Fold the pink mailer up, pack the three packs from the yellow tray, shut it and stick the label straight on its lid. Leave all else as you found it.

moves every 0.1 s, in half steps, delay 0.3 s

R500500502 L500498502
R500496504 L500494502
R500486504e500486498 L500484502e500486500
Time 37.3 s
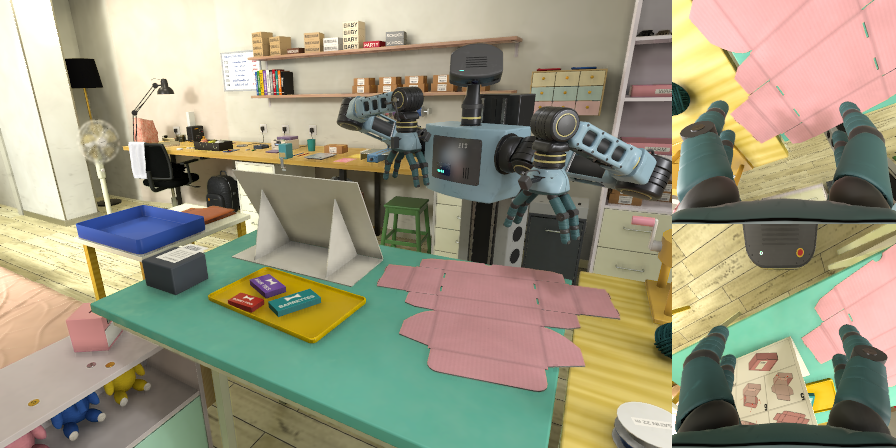C519 R545567546500600500556500417112t519434631i519566631m481566631r481434631e510526612 L606578461500600500444500583112t519566631i519434631m481434631r481566631e671556482

R502470504e500470500 L502470504e500470500
R502452502e500454498 L502452504e500454500
R502438504e502444498 L502438504e498442500
R500430502e502440498 L500430504e496438498
R500432504e502440498 L500432502e496438498
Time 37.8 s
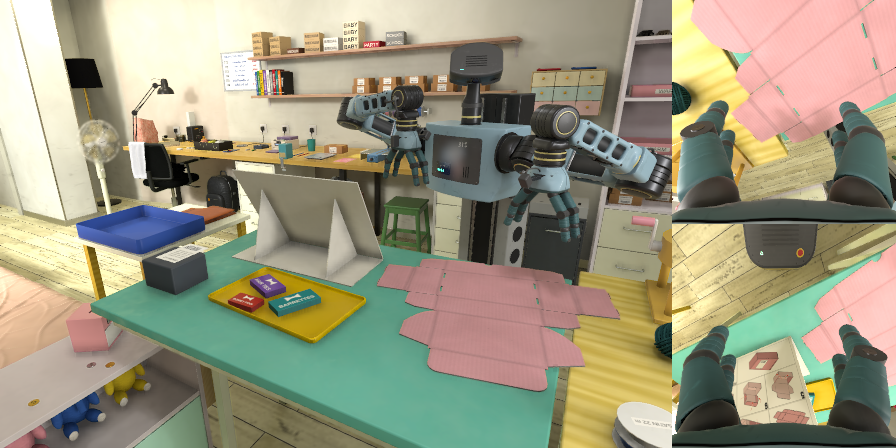C519 R545565546500600501556501417112t519434631i519566631m481566631r481434631e510522612 L606576461500600500444500583112t519566631i519434631m481434631r481566631e671553482

R500436502e502440498 L500436502e498440498
R500440502e500442498 L500440502e498442500
R502440502e500440498 L500438502e500438500
R502438504e500438498 L500436504e500436500
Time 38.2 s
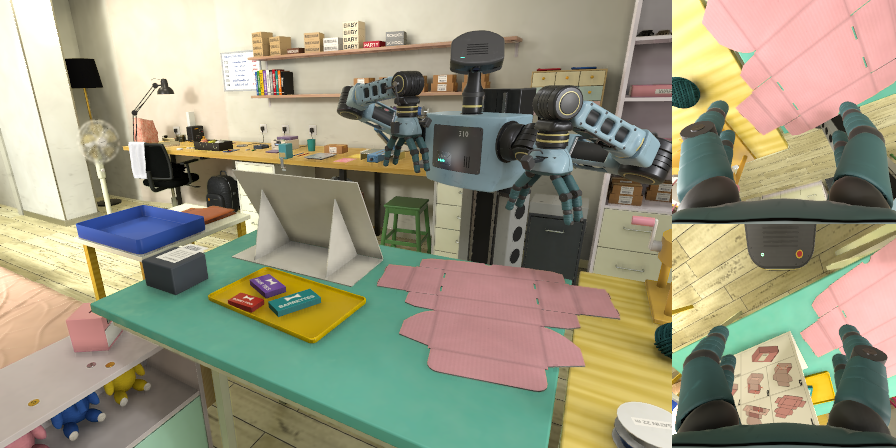C519 R545555546500600501556501417112t519434631i519566631m481566631r481434631e510513612 L606565461500600500444500583112t519566631i519434631m481434631r481566631e671543482

R502438504e500438500 L500436504e500436500
R500438504e500440500 L502438504e500438500
R500440504e500442500 L502440504e500440500
R500442502e500444498 L502442502e500442500
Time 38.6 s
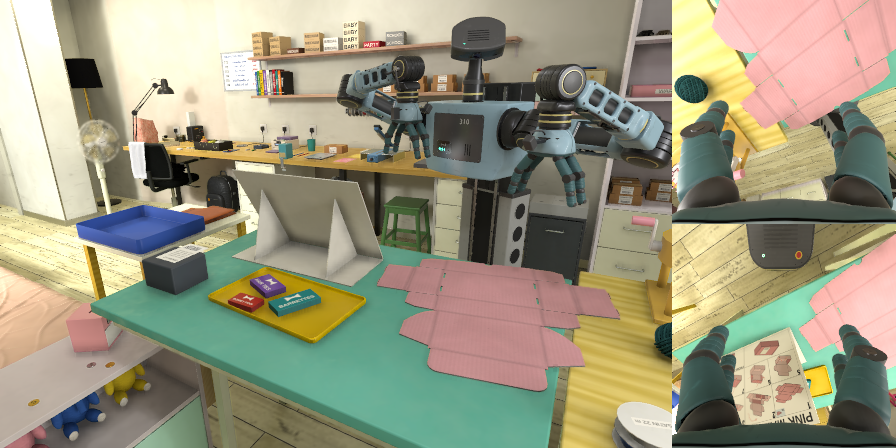C519 R545545546500600501556501417112t519434631i519566631m481566631r481434631e510503612 L606556461500600500444500583112t519566631i519434631m481434631r481566631e671534482

R500448502e498446498 L500448502e500444500
R500462502e498454498 L500460502e502452502
R502478504
R502490504
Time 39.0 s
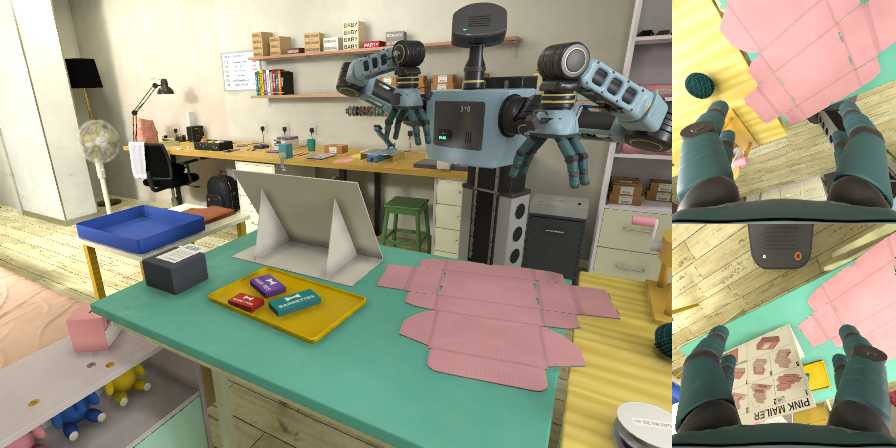C519 R545536546500600501556501417112t519434631i519566631m481566631r481434631e510495612 L606547461500600500444500583112t519566631i519434631m481434631r481566631e671525482

hold
hold
hold
B500500501
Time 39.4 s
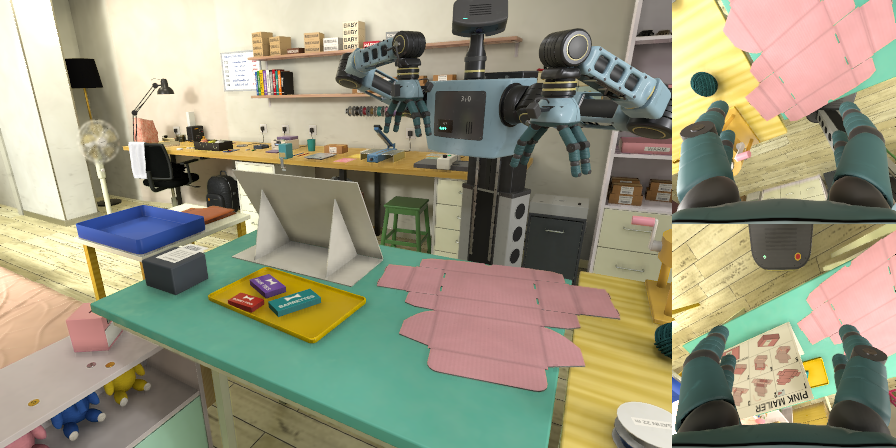C519 R545533546500600501556501417112t519434631i519566631m481566631r481434631e510491612 L606543461500600500444500583112t519566631i519434631m481434631r481566631e671521482

R500498504 B499499509
B496498524
L502496504 B494496541
B492495554
B491493564
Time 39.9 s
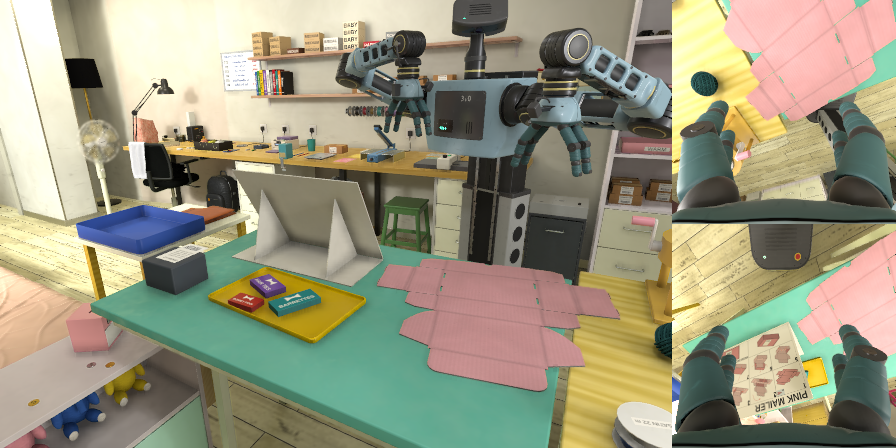C519 R546533545500600501557501418112t519434631i519566631m481566631r481434631e510491610 L608543461500600500443500582112t519566631i519434631m481434631r481566631e675521485

B490493571
B490492574
B490493572
B490493566
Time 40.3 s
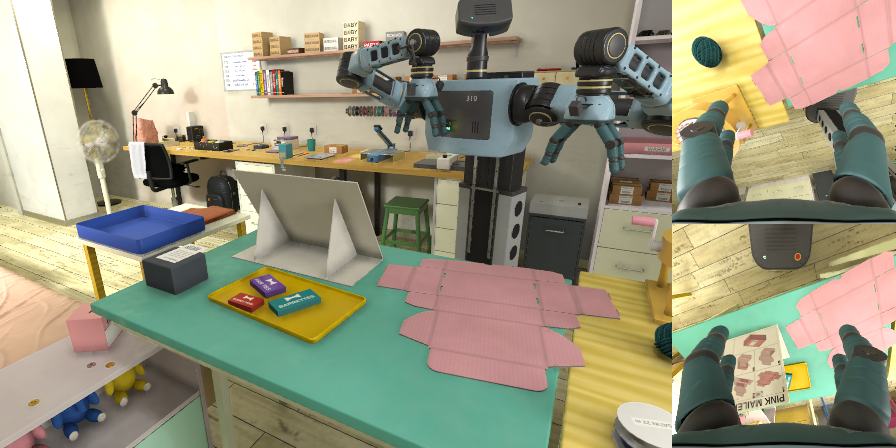C519 R557533538500600501570501428112t519434631i519566631m481566631r481434631e511491595 L631543466500600500431500572112t519566631i519434631m481434631r481566631e695521501

B492495557
B494496544
B496497529
B498499513
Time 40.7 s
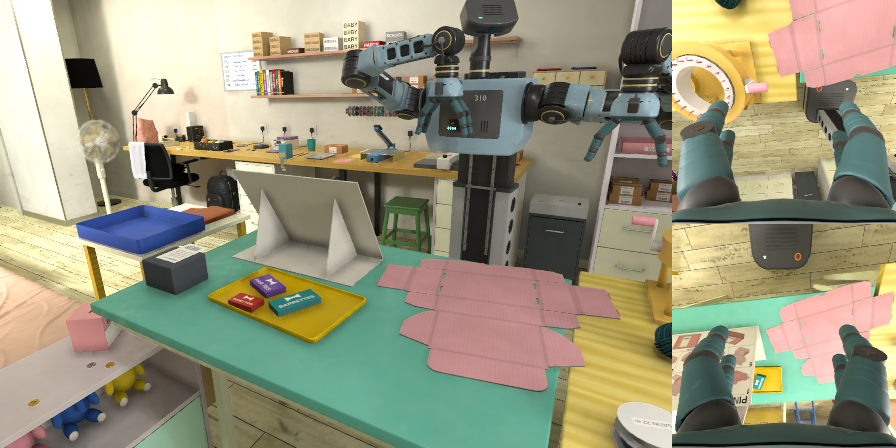C519 R572533533500600501582501443112t519434631i519566631m481566631r481434631e515491580 L659543477500600500418500557112t519566631i519434631m481434631r481566631e714521523

hold
hold
hold
hold
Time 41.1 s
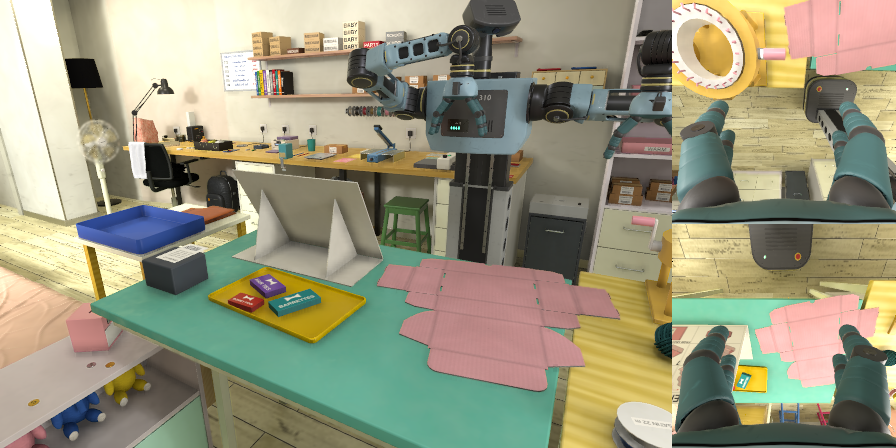C519 R577533532500600500586501450112t519434631i519566631m481566631r481434631e516491576 L668543482500600500414500550112t519566631i519434631m481434631r481566631e718521529

hold
hold
hold
hold
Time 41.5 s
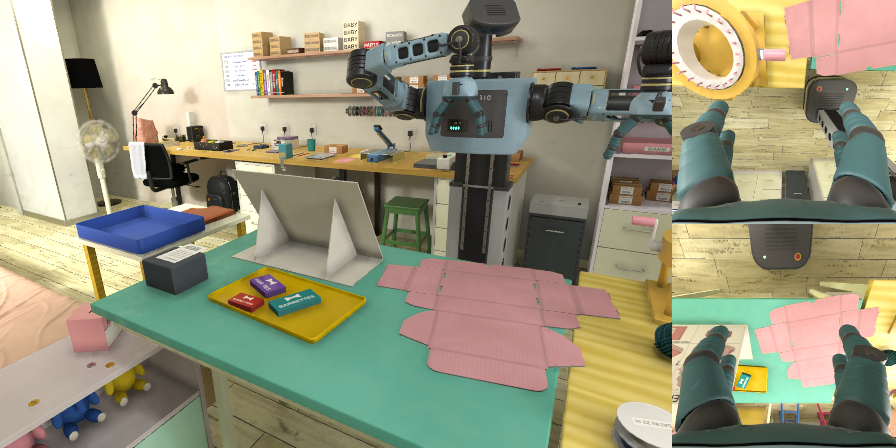C519 R577533531500600501586501449112t519434631i519566631m481566631r481434631e516491576 L668543482500600500414500551112t519566631i519434631m481434631r481566631e718521529

hold
L494502504500500502500
L484508504502498508500
L470514503502496514500
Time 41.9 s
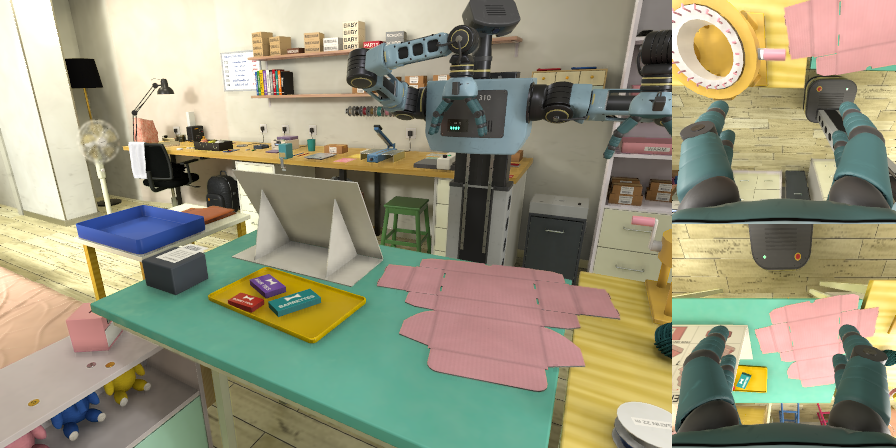C519 R577533531500600500586501449112t519434631i519566631m481566631r481434631e516491576 L668543482500600500414500551112t519566631i519434631m481434631r481566631e718521529

L454522503503492522500
L436528504507490530500e496512498
L420534508511486536500e496516498
L404534511515484544500e496520496
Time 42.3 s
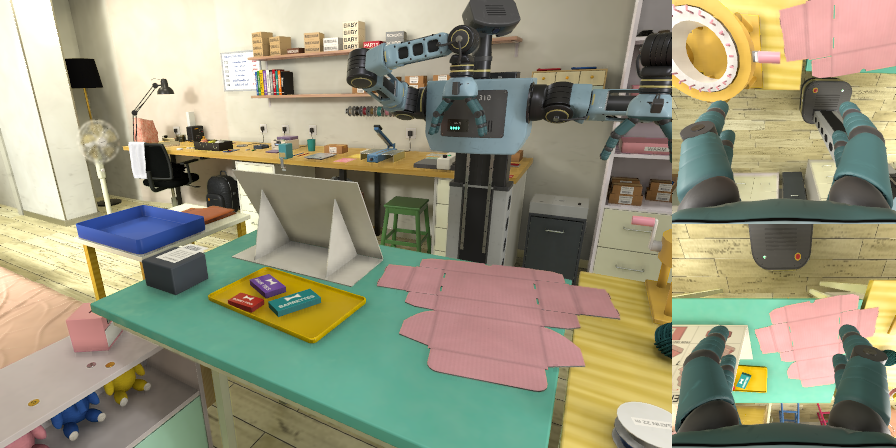C519 R577533531500600500586501449112t519434631i519566631m481566631r481434631e516491576 L664545482494600501413494549112t519566631i519434631m481434631r481566631e718521529

L388534515519478553500e494524496
L375532521524474559500e494526496
L363524524532468563500e492532494
L353516528540462567500e490530492
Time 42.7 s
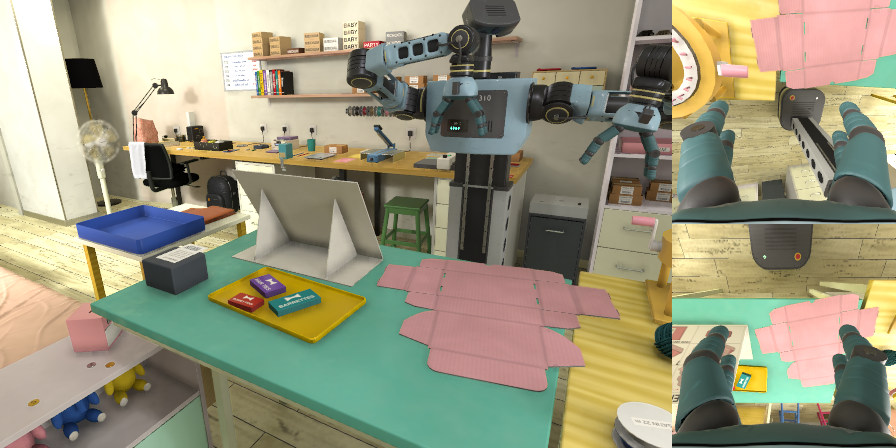C519 R577533531500600500586501449112t519434631i519566631m481566631r481434631e516491576 L651551483474596507413473541112t519566631i519434631m481434631r481566631e718524528

L347504528548458569500e486534488
L345494528556452570500e486534488
L349484526566448568500e484534486
L353478520574444566500e480536483
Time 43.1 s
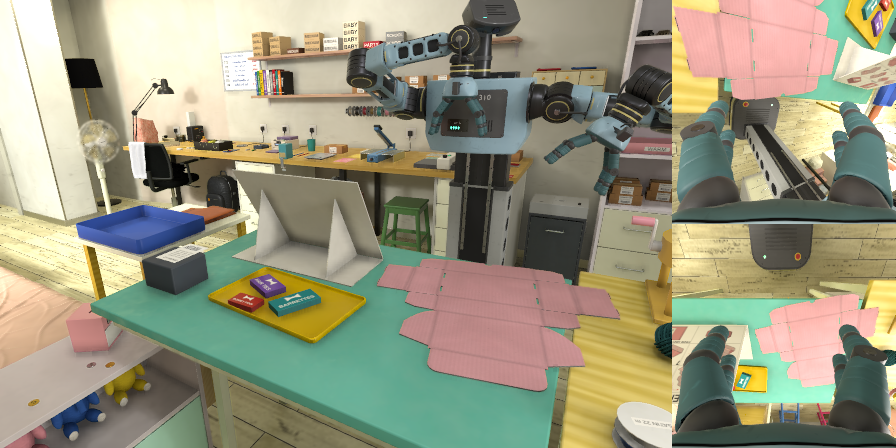C519 R577533531500600500586501449112t519434631i519566631m481566631r481434631e516491576 L631554486446583515420444521112t519566631i519434631m481434631r481566631e717526527

L362476512582442560500e477536479
L372478502590440556500e475534477
L386486491595438549500e473528475
L400500481599436541500e475520475
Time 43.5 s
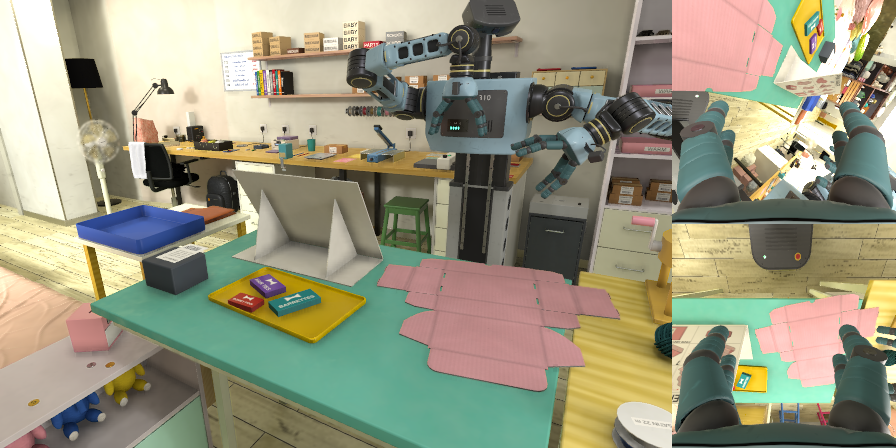C519 R577532531500600500586501449112t519434631i519566631m481566631r481434631e516491576 L605551490414548519448419472112t519566631i519434631m481434631r481566631e714532524

L415516476599436533500e473514473
L429536470599436525500e471508471
L445554468596436517500e471504471
L463574467592436509500
